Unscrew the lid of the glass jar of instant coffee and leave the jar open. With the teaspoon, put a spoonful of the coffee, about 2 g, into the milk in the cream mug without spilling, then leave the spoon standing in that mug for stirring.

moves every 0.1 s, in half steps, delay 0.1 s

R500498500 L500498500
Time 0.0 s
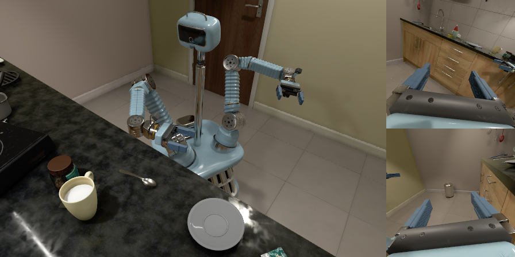C538 R504660432595507470471493405094e443652529 L622653502480507402403486519094e565651600

R500492500 L500492500
R500480500e500482500 L500480500e500482500
R500462500e500464500 L500462500e500464500
R500446500e500450500 L500446500e500450500
R500440500e500450500 L500440500e500450500
R500440500e502450501 L500440500e500450500
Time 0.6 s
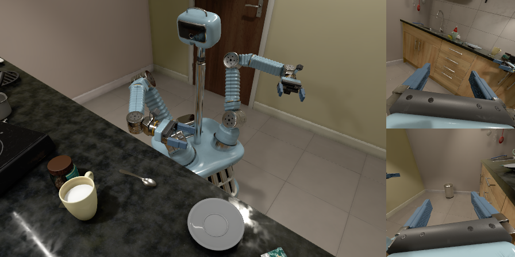C538 R504653431595507470471493405094e443645529 L622646502480507402403487519094e565643600

R500446500e500450500 L500446500e500450500
R500448500e500450500 L500448500e500450500
R500454500e500452500 L500454500e500452500
R500466500e498456499 L500466500e499456502
hold
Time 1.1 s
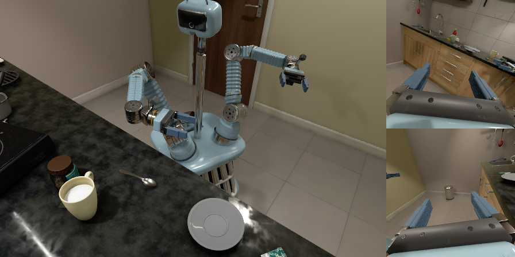C538 R504641431595507470471493405094e443633529 L622634502480507402403487519094e565632600

hold
hold
hold
hold
R483496492503506502500
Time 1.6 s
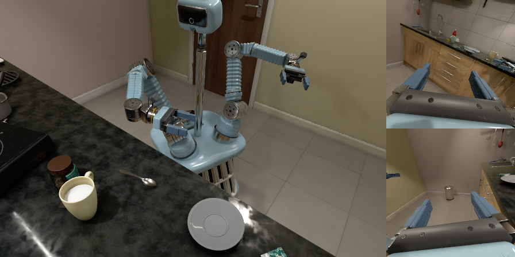C538 R504640431595507470471493405094e443632528 L622633502480507402403486519094e565631600

R464494481506516505500
R433492462514530508500
R407492447519542512500
R386490438523550516500
R377490433523554516500
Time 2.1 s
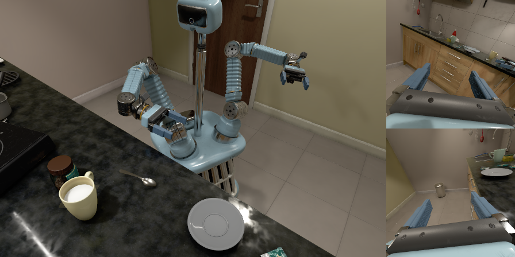C538 R491639424587516453452499412094e447631531 L622633502480507402403487519094e565631600

R372488432523558513500
R372488432521558512500
R370488436519560512500
R368488434517560511500
R369488437515562510500
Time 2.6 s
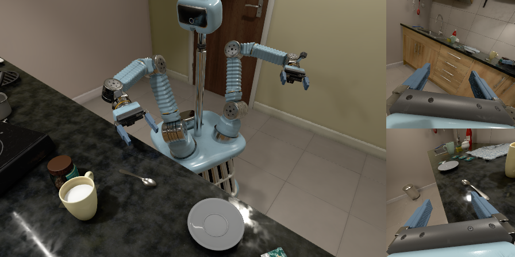C538 R461637409555535424418505443094e458625527 L622633502480507402403486519094e565631600

R369486437514562508500
R369486437511562509500
R369486440509562507500
R372486442507560508500
R378486447503558505500
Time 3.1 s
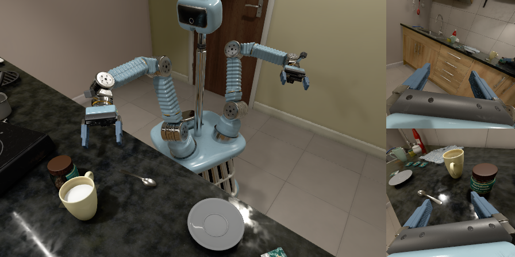C538 R427634393507546412400503493094e466619511 L622633502480507402403486519094e565631600

R405488458502546504500
R434490474500532503500
R467492487500516503500
R487496494
R498498499499502502500
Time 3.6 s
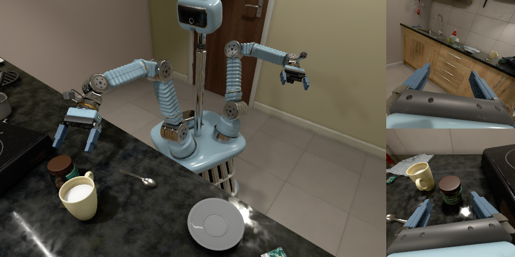C538 R413633387486547413401500516094e467619502 L622633502480507402403487519094e565631600

hold
hold
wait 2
R500496500
R500494500
hold
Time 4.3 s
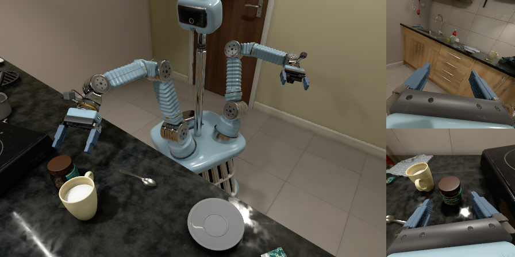C538 R413633387485547413401500517094e467619502 L622633502480507402403487519094e565631600

hold
hold
R497506490
R496516476
R492530453
R490538436500500500494
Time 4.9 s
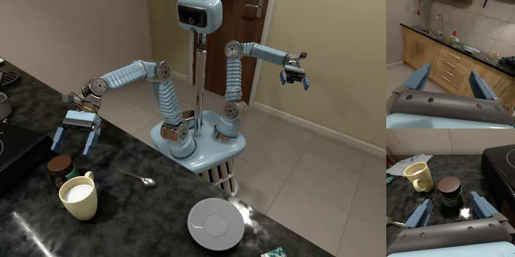C538 R412635382485547413401500517094e465619499 L622633502480507402403486519094e565631600

R487542429
R488538437500500500490
R492524455
R495512473
R499502489
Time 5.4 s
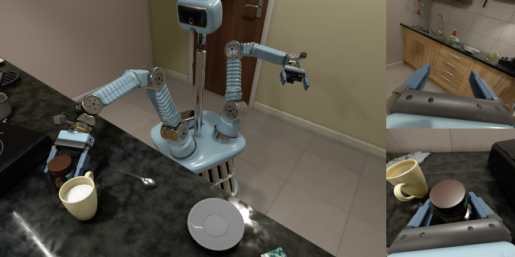C538 R410643369485547413401500517084e460621489 L622633502480507402403487519094e565631600

L500498503
hold
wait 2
R500496503500500500460
R500496503500500500460
R499496502500500500460
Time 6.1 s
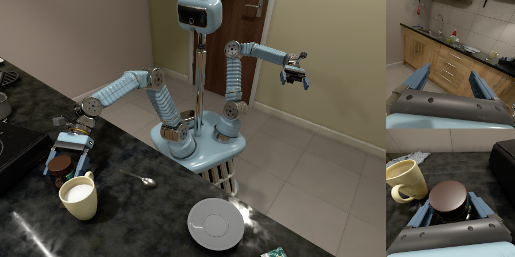C538 R410644369485547413401500517074e460621489 L622633502480507402403487519094e565631600

R500498500500500500460
R500498500500500500490
R502498501500500500490
R500494503500500500490 L492498497
R503486505 L479498488500504500500
R512474517500492500500 L453498476501508498500
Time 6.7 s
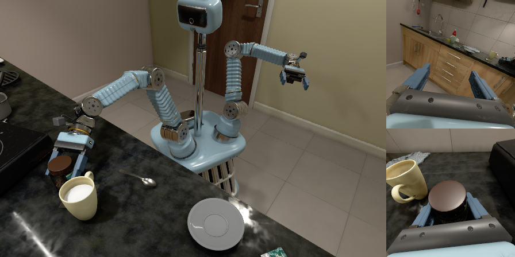C538 R410643369485547413401500517070e460621489 L621633501480507402403487519094e564631600

R529464538502482501500 L425500459502512497500
R550464562503472500500 L401500448502514494500
R571470584503462500500 L391502442501516496500
R591478592503454500500 L386502441501516496500
R601486592503448500500 L386500441501516496500
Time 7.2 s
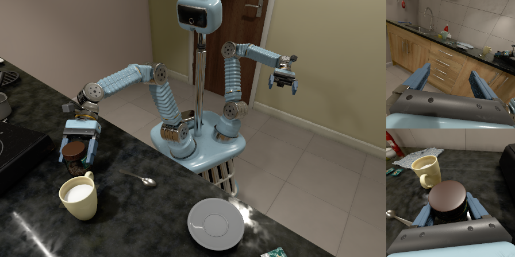C538 R422637383505548413400500494070e463620500 L599634489469509405405489530094e562632602

R611496582503446500500 L386500438502516494500
R618504573500448500500 L387500439502518494500
R621510563498450499500 L386502438502518497500
R614516552497454498500 L386500441502518497500
R594522539497462498500 L384502437501516496500
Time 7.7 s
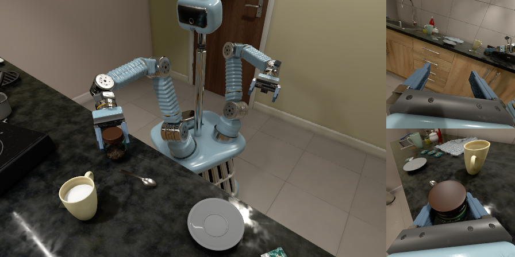C538 R448639399539548421410500456070e465620515 L573635475457513410410492542094e565631600

R564524525498474499500e500502520 L386500438501516496500e533476462
R536520513498486499500e502500507 L387500439500516497500e537472453
R516514505 L386500441500518497500e543470442
R506508502500498500500 L386500441500518497500
L386498438501518496500
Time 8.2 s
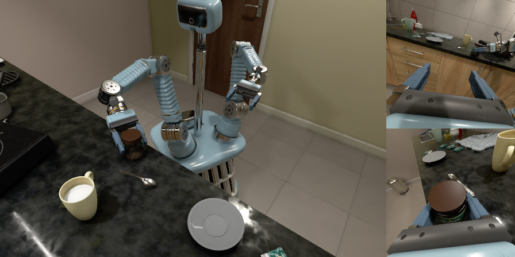C538 R457644403548547426416500445070e465621517 L546636460446515417416495554094e574624589

L386498438501518496500
L387500439500518497500
L386500441500518497500
L387498439500516497500
L389496440500516497500
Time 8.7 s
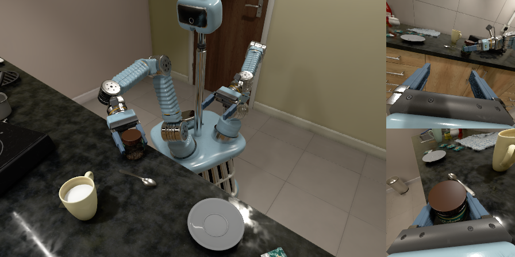C538 R457644403548547426416500445070e465621517 L522636447437518425423497564094e588620568

L389494438498518499500
L384496437498518499500
L384498437500518497500
L385500440500516497500
L391500442500516497500
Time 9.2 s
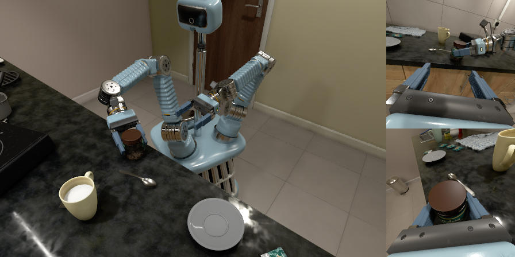C538 R457644403548547426416500445070e465621517 L493637431426520435434499575094e587622531

L406500448500514497500
L430500463500510497500
L461498479498506499500
L485496490
L497496498
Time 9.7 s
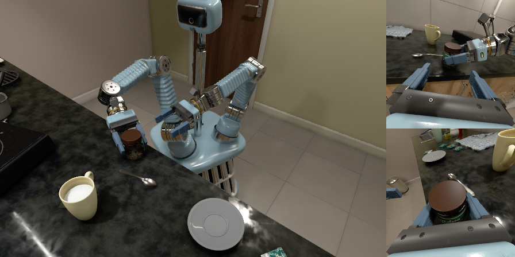C538 R457644402548547426416500445070e465621517 L478637423422521441440500580094e575624519

hold
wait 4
L502494504
hold
hold
hold
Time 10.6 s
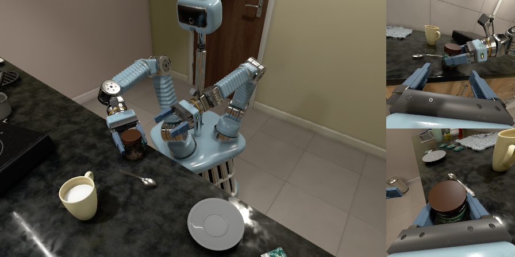C538 R457644402548547426416500445070e465621517 L478637423422521441440500580094e575624520

R500496503
hold
hold
hold
R500496503500500500524
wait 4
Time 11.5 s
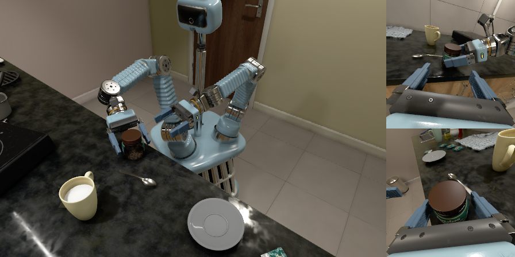C538 R457644402548547426416500445094e465621517 L478637423422521441440500580094e575624520

R498490506
R496480512
R488458521
R484438530500500500497
R483422540508502499500 L491498495
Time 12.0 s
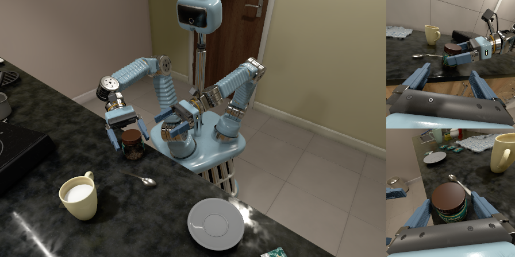C538 R455637406548547426416500445092e465621518 L478637423422521441440500580094e575624520

R490418548520504498495 L480502487
R501420557541508497500 L463508473
R513424564558510495500 L450512463
R520440559559512496500 L439514454
R517456546548512497500 L435516454
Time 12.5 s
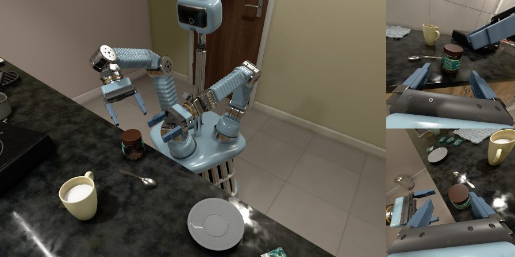C538 R455620418545567442413519454087e467619511 L469639416422521441440500580094e566628512

R510474529530508498500 L435514454
L436516455499500502494
R503494505 L442512457
L450510463499498502492
R502496504 L466504476
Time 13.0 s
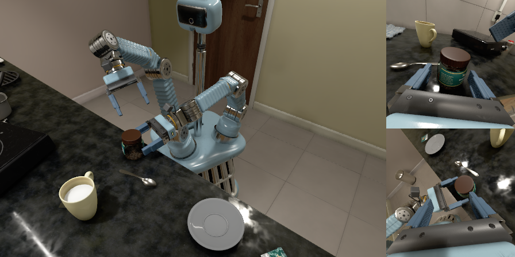C538 R457617421544574449412525460087e467619507 L455643405422521441440499580084e550637503

L477502487
hold
hold
hold
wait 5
R502496504 L500498503500500500460
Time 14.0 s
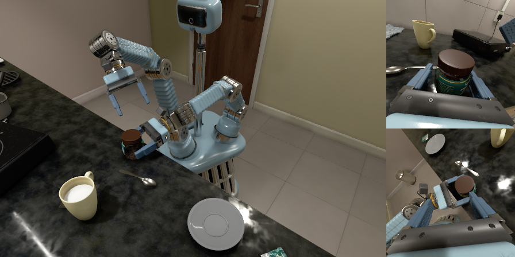C538 R457617422544574449412525460087e467619507 L452644403422521441439500579084e546639501

L500498503500500500460
L500498503500500500460
L502496501498500499490
L502494501498500499490
L502488501498502499490
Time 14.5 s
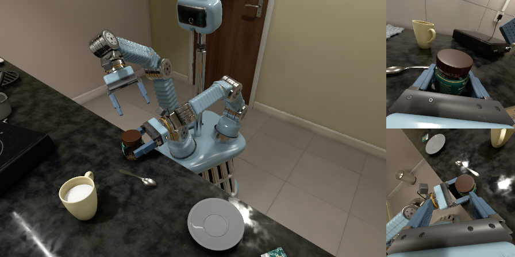C538 R457617422544574449412525460087e467619507 L452644403422521441439500579070e546639501

R500496503 L507478501495502496490
L520470498487502487500
L535468494476504479500
L547474492466506468500
R505498497 L554480489461508462500
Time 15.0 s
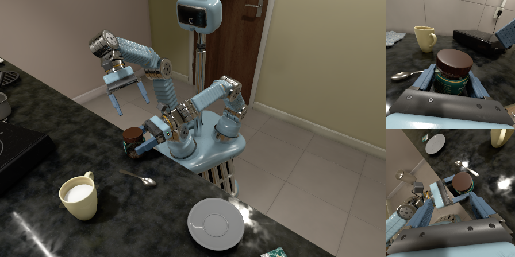C538 R457617422544574449412525460087e467619507 L456640402423522440442514580070e548638502

R517500485 L556484488461510459500
R528502471 L556486488461512459500
R539504457 L556484488461512462500
R542506454501502498500 L549484490466510466500
R534504463 L535488494474506475500
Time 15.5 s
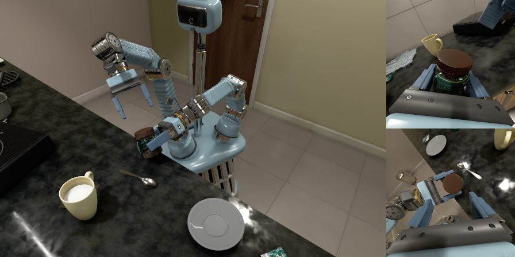C538 R462618415544574450412525460087e467619504 L469637399426527439460555573070e554636502

R522500479 L521492496484504485500
R512498491
hold
L500496503500500500500
hold
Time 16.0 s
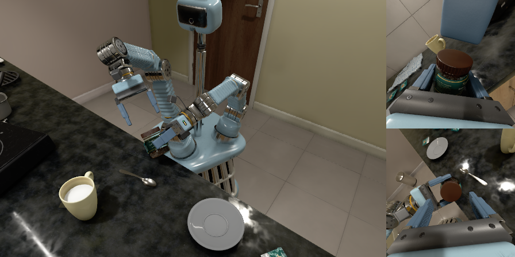C538 R466619411544574450412526461087e467619503 L473636397427529438467565568070e555636502

L502496504
hold
hold
L500496503
R502498501500500500497
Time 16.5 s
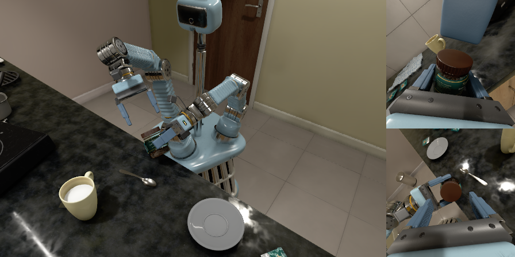C538 R466619411544574450412526461087e467619503 L473636398427529438468565569070e555636502

R504504498
R509512492500500500497
R516524482
R520530475499500502496
R520532475
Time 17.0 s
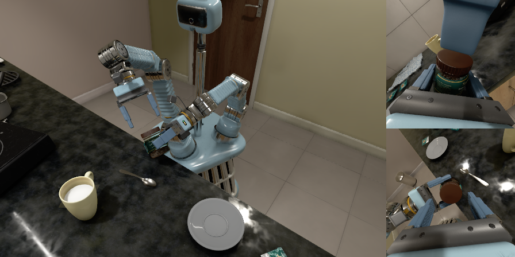C538 R468622409544574450412526461081e467619503 L473636398427529438468565569070e555636502

R518526481
R514518488
R508510493
R504502498
hold
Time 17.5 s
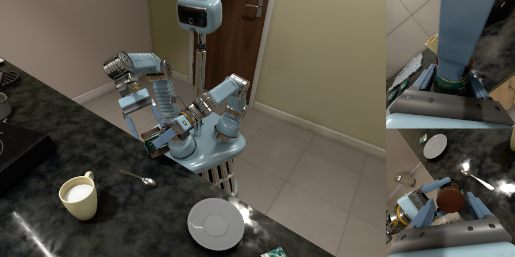C538 R471628404544574450412526461077e467618503 L473636397427529438468565569070e555636502

hold
R500496503500500500460
R500496503500500500460
R500496503500500500460
R500496503500500500490
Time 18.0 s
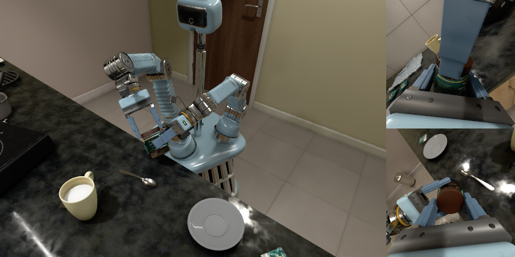C538 R472628404544574450412526461062e467618503 L473636397427529438467565569070e555636502

R500496503500500500490
R500496503495492506490
R500496503487482513500
R500496503479464524500
R500496503470448535500
R500496503461432546500
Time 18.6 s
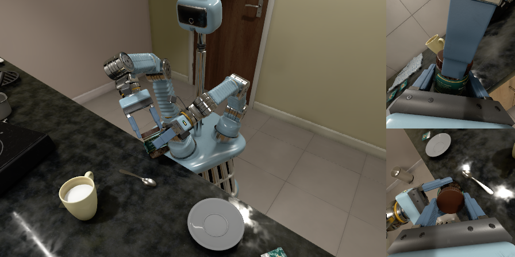C538 R472628404544574450417513446062e466619503 L473636397427529438467565568070e555636502

R500496503453422552500
R499496504449416559500
R499496504447412560500
R500496503449412559500
R500496503450412560500
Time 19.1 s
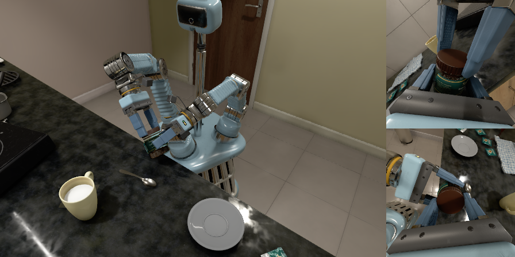C538 R471628404544574449472458414062e462620504 L473636398427529438468565569070e555636502

R500496503447412560500
R499496504447412560500
R500496503447412560500e488504499
R500496503447414560500
R500496503447412560500
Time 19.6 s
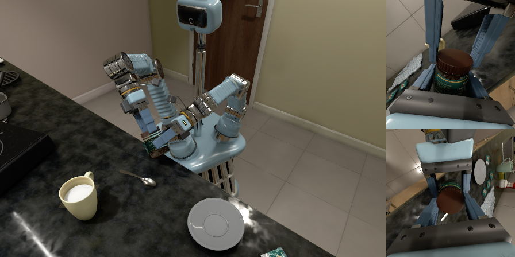C538 R471628404544574450554433449062e458621504 L473636397427529438468565569070e555636502

R499496504447412560500
R499496504449412562500
R500496503447412560500
R500496503447412560500
R500496503447412560500
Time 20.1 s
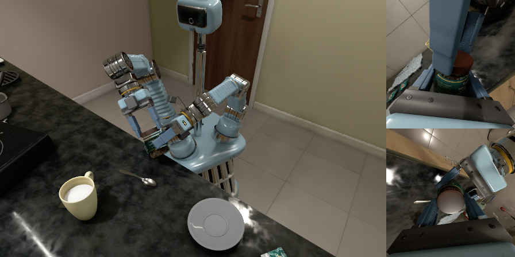C538 R471628404544574450590465528062e453622504 L473636398427529438468565568070e555636502

R500496503447414560500 L500496503500500500500
R500496503447412560500
R500496503447412560500
R500496503449412559500
R500496503447412560500
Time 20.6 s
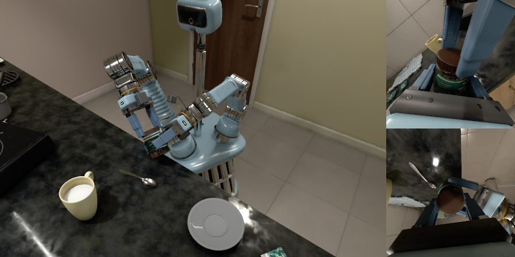C538 R471628404544574450556521580062e450624503 L473636397427529438468565568070e555636502

R500496503447412560500
R500496503447412560500
R500496503449414559500
R500496503453422552500
R500496503462438541500
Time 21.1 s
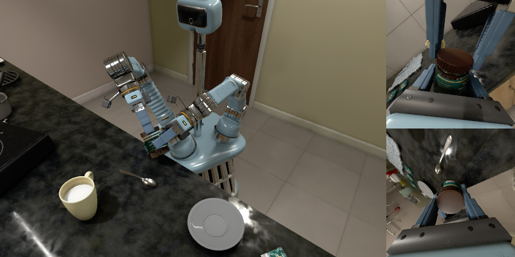C538 R471628404544575450474564572062e445626502 L473636397427529438468565569070e555636502

R498492506476460527500
R495488509
hold
hold
R500496503500500500500
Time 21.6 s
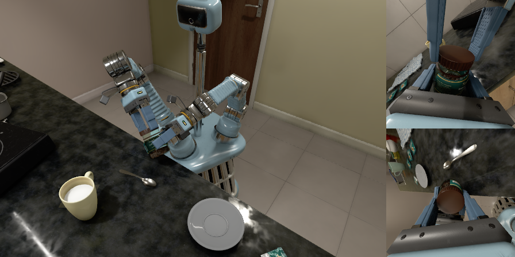C538 R470627405544574450442566548062e443627501 L473636397427529438468565569070e555636502

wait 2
R498490509
R492484514
R482476526508510496500
R473476535516522492500
R465482538528538487500 L507494501498500499500
